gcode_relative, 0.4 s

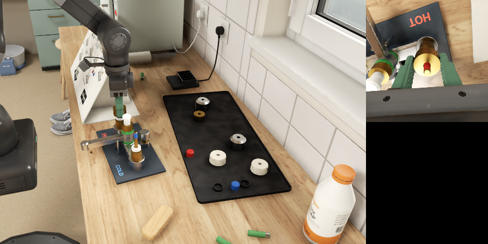R 428 -22 105, 0 0 -100, 14 99 0, 37. Base. Camera 299 -918 670, 29 78 -56, 95 -32 4

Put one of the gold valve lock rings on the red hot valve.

G91 G1 X-0.3 Y0.2 Z-22.3 A0.0 B0.0 C0.0 S27.2
